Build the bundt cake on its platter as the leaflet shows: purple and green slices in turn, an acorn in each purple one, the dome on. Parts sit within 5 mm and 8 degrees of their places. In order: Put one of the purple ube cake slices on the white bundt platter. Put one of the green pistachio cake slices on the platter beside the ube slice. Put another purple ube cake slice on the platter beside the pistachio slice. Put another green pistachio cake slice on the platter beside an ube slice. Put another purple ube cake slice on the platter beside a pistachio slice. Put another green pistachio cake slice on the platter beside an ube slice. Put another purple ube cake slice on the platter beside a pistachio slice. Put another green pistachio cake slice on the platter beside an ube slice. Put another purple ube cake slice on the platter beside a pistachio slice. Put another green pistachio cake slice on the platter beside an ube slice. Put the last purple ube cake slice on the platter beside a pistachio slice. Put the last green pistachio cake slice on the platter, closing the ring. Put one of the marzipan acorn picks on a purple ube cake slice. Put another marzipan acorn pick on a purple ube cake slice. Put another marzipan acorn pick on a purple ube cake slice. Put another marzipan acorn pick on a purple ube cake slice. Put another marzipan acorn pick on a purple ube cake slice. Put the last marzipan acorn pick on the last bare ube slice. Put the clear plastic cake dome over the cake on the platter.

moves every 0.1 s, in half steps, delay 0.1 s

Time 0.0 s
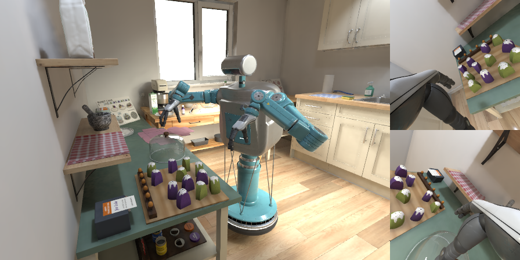C518 R463579532500600500423500436096t515488623i524605624m506606625e461555614 L548586460500600500577500564096t515512623i521394624m504394625e622577447

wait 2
Ri501500500
Ri502500500m501500500
Rm502500500
Rm502500500
hold
Ri501500500
hold
Ri500498501
R509500484502506501500t500505501i500491501m500494500 L506500492500498500500e514490498
R525502459506514505500t500511501i500486501m500488500 L513500479500494500500e534476498
R544506430510522507500t500511501i500488500m500488500e506474388 L526502457500488500500e556470501
R555510411513530509500t500513500i500490500m500488500e520448364 L538502438500482500500e570468506
R557520405516534509500t500512500i500496500m500488500e538436357 L550504425500476500500
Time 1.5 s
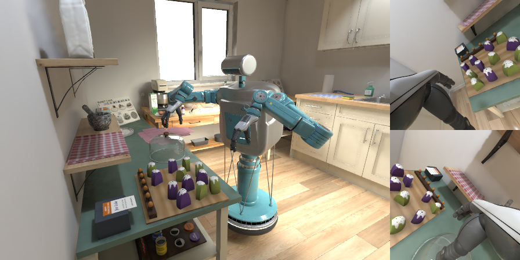C518 R468580524498600504418500443082t515497624i524592626m506596625e461553600 L551586456500600500574500568096t515512623i521394624m504394625e629573447

R557530405514534508500t500505500i500495500m500495500e556436363 L559502419500474500500
R552544412512530507500t500505500i500496500m500495500e568452374 L567502422500472500500
R549560419512528507500t500504500i500498500m500499500e577470385 L573504427500472500500
R538576434511524505500t500511500i500497500m500495500e573500404 L579504436499472502500
R529590450508516503500t500501500i500499500m500499500e558540428 L585502445499470502500e579344568
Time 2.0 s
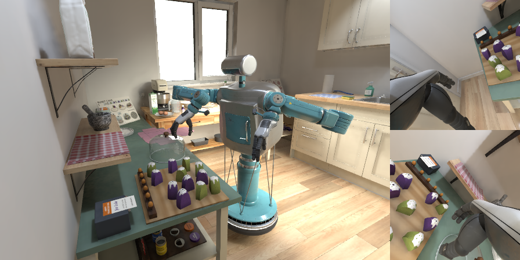C518 R483590501494598519404500471062t515508624i524585626m506586625e477539565 L568588435500600500555499583096t515512623i521394624m504394625e652557453

R518590469503510500500e535570456 L591500460500470500500e557366574
R510580483501504498500e515574479 L598500468500470500500e546398579
R505552494 L601502477500472500500
R503522500 L604502487500472500500
L599502493500474500500
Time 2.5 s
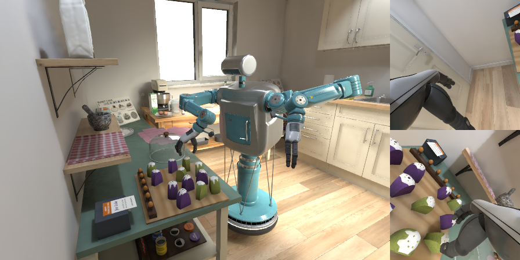C518 R487610493495597524402501480059t515510624i524584626m506584625e486552553 L593588425500600500531500595096t515512623i521394624m504394625e668525472

L588502498500478500500
L567502500500484500500
L546502499498488499500
L526502499
L510500500501498498500
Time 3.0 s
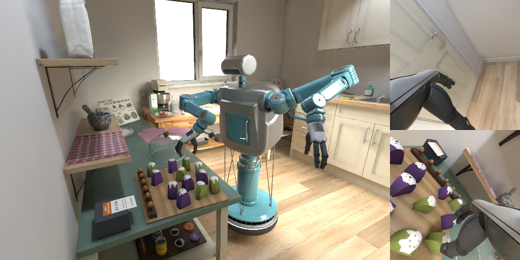C518 R487610493495597524402500479059t515510624i524584626m506584625e486553553 L614589424500600499513501599096t515512623i521394624m504394625e674517489

hold
hold
hold
B504502502
B513506506
